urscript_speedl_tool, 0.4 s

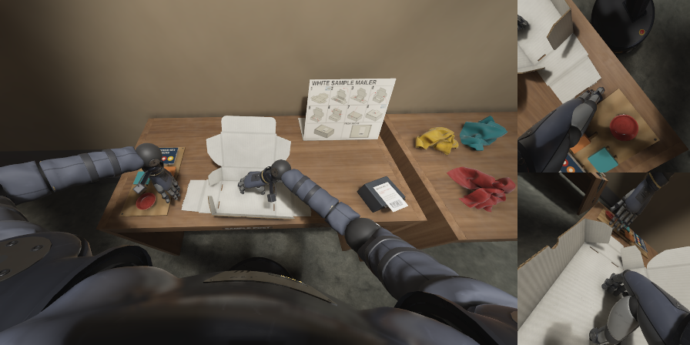R -28 703 348, -1 100 3, -99 -1 16, 73, tips 11 2 124, 21 91 126, 4 91 125, -12 91 121, -28 93 108. L -431 617 316, -80 60 -2, -60 -80 -2, 30, tips 56 -104 75, 27 -144 97, 5 -154 102, -18 -144 97, -39 -121 88. Base. Head 8 57. Camera 720, 0 84 54, 100 0 0

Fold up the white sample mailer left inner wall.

speedl(in_tool([0.000, 0.000, 0.000, 0.00, 0.00, 0.00]), a=5) # right
rq_move(52) # right
set_thumb([0.008, 0.000, -0.002]) # right
set_index([0.000, 0.000, 0.000]) # right
set_middle([0.000, 0.000, 0.000]) # right
set_ring([0.000, 0.000, 0.000]) # right
set_little([0.000, 0.000, 0.000]) # right
speedl(in_tool([-0.020, -0.029, 0.016, 0.06, -0.04, 0.02]), a=5) # left
rq_move(175) # left
set_thumb([0.000, 0.000, 0.000]) # left
set_index([0.000, 0.000, 0.000]) # left
set_middle([0.000, 0.000, 0.000]) # left
set_ring([0.000, 0.000, 0.000]) # left
set_little([0.000, 0.000, 0.000]) # left
set_base([0.000, 0.000, 0.000])
set_head([0.00, 0.00])
